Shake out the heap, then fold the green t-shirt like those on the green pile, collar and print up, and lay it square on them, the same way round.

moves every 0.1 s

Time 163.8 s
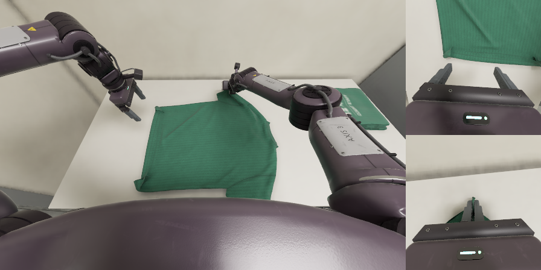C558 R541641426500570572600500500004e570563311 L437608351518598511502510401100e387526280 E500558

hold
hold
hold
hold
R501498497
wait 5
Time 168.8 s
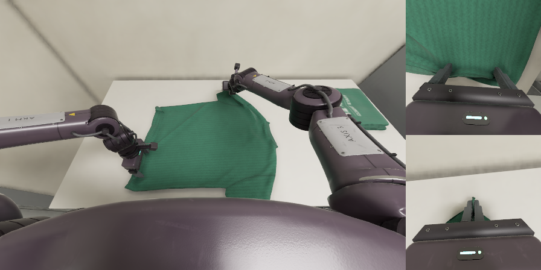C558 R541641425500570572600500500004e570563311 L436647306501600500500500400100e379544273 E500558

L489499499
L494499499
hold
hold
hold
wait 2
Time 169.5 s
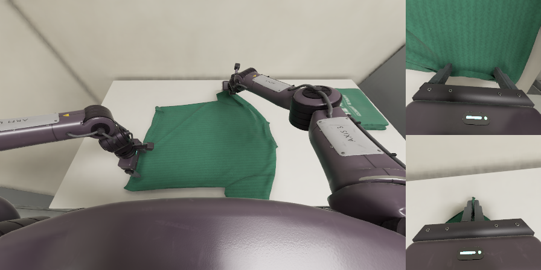C558 R541641425500570572600500500004e570563311 L433647306500600500500500400100e378544270 E500558

L496500499
L490500499
L483499499e493506485
L478499499e492506481
L476500499e493504481
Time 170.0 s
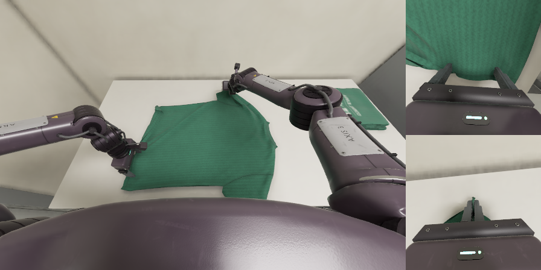C558 R541641425500570572600500500004e570563311 L426647306500600500500500400100e374546263 E500558

L477500499
L481500499
L488497500
L495490504
L501482508
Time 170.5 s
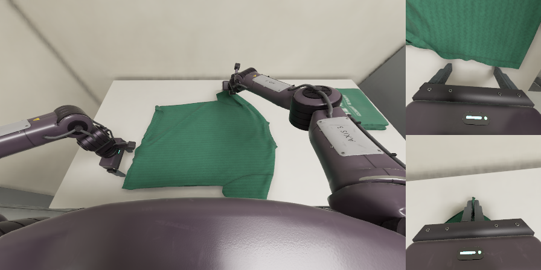C558 R541641426500570572600500500004e570563311 L417645307501600500500500400100e373547256 E500558

L507475516
L511473524e508487525
L516482531e513485536
L521493536
L525499536
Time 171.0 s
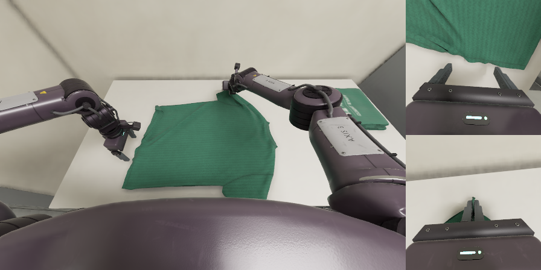C558 R541641426500570572600500500004e570563311 L424635322500600500500500400100e378541270 E500558

L527500536
L527499534
L528498533
L529499533
L529499534
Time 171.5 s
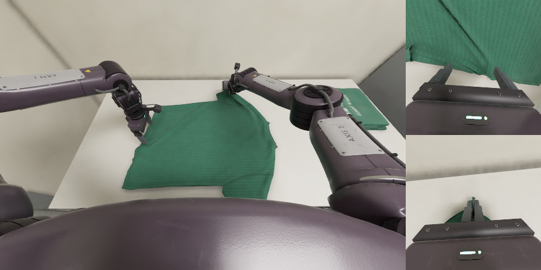C558 R541641425500570572600500500004e570563311 L439635342500600500500500400100e392539291 E500558

L529499533
L528501532
L524511526
L519521520
L511525512
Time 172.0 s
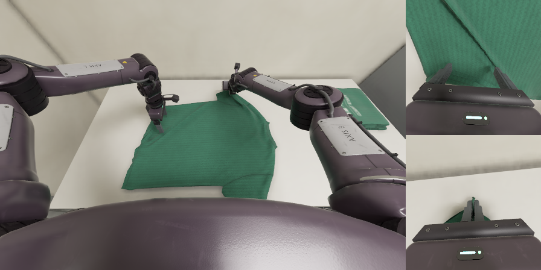C558 R541641425500570572600500500004e570563311 L452641358500600499500499400100e410543304 E500558

L504521505
L496511501e505504503
L490502499
L483499498
L478499499
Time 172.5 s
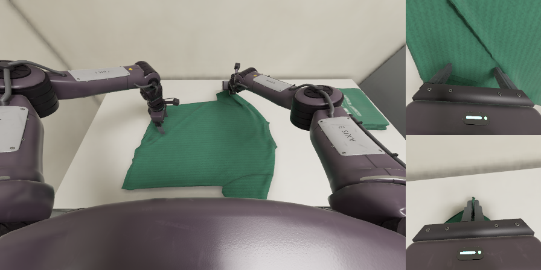C558 R541641425500570572600500500004e570563311 L449647360500600500500500400100e410545304 E500558

L476499499
L476500499
L477500499
L477499499
L477499498
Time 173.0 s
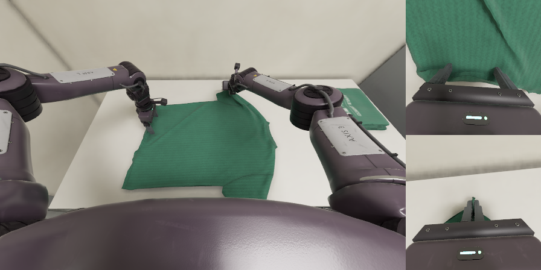C558 R541641425500570572600500500004e570563311 L436647360500600500500500400100e404544301 E500558

L477499498
L477499499
L477499500
L477499499
L478499499
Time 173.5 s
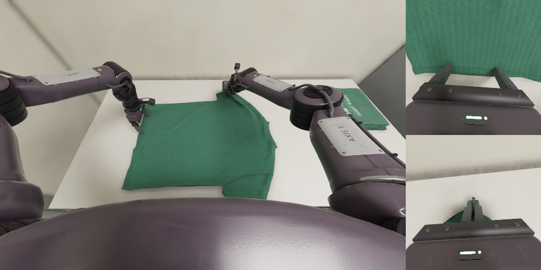C558 R541641425500570572600500500004e570563311 L423647360500600500500500400100e399544297 E500558

L482499499
L487496499
L495481502
L502464506
L504457507
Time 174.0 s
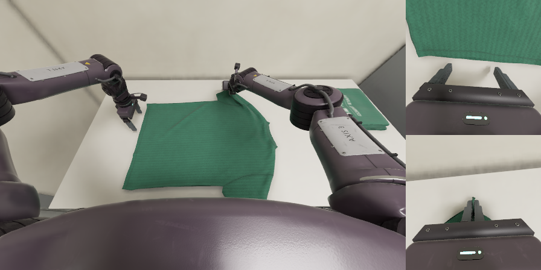C558 R541641425500570572600500500004e570563311 L418639361501600500500500400100e397540295 E500558

L504460506
L503475503
hold
hold
hold
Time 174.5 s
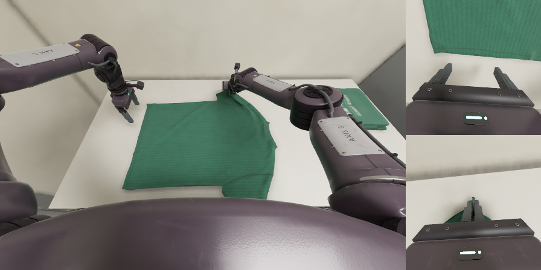C558 R541641425500570572600500500004e570563311 L418628364500600500500500400100e398536295 E500558

hold
R501499497
R502499495 B503500500
R501499492 B506500500
R501499490 B509500499
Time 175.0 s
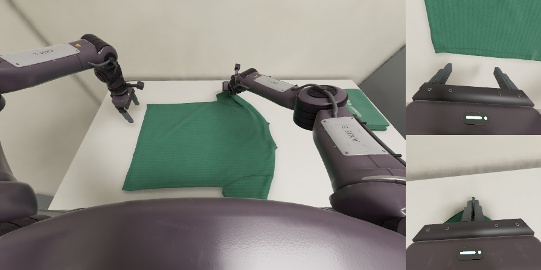C558 R541641424500570572600500500004e572562310 L418628364500600500500500400100e398536295 E500558

R500500488 B511500499
R501499486 B513500500
R500499485 B514500500
R500499485 B514500499
R500499486 B513501499
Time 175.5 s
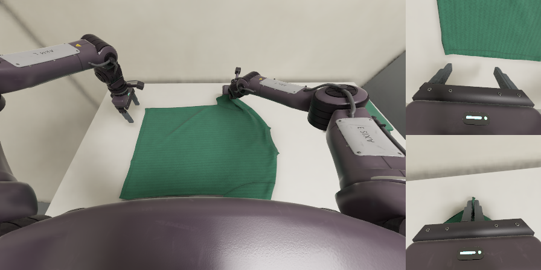C558 R541641416500570572600500500004e580560308 L418628363500600500500500400100e398536294 E500558

R500499487 B512501500
R500498488 B511500500
R500498490 B509500500
R501499493 B506500500
hold
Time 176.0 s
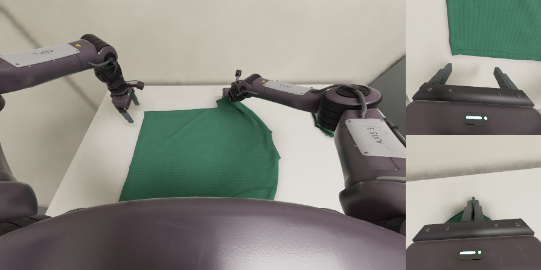C558 R540641411500570572600500500004e585559307 L418628363500600500500500400100e398536294 E500558

hold
L500498498
hold
hold
hold
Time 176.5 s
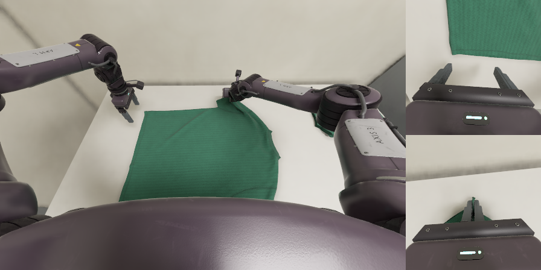C558 R540641412500570572600500500004e585560307 L418628364500600500500500400100e398536295 E500558

R501499499
L502499501500500500487
L506501507
L511505515500500500460
L516513523500500500460
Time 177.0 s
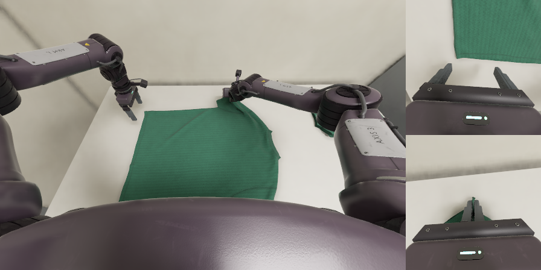C558 R540641412500570572600500500004e585560307 L421630369501600500500500400098e402537299 E500558

L518520527500500501460
L515528523501500501460
L510531515501500500469
L505527507
L502519502
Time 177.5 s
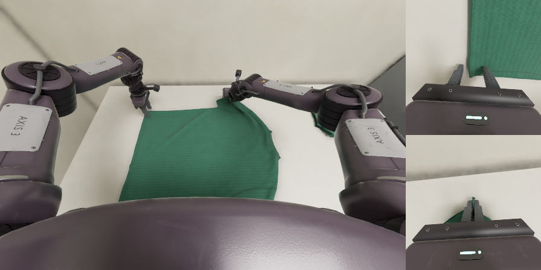C558 R540641411500570572600500500004e585559307 L427645379500600500501500400046e419548308 E500558

L501509499
hold
hold
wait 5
L500499497
L500499496
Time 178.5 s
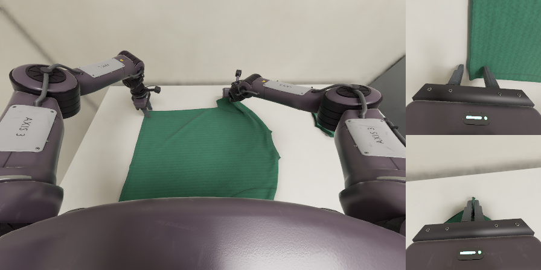C558 R540641411500570572600500500004e585559307 L427647379500600500500500400046e420549309 E500558

hold
hold
L500500498
L500501498
L500501498
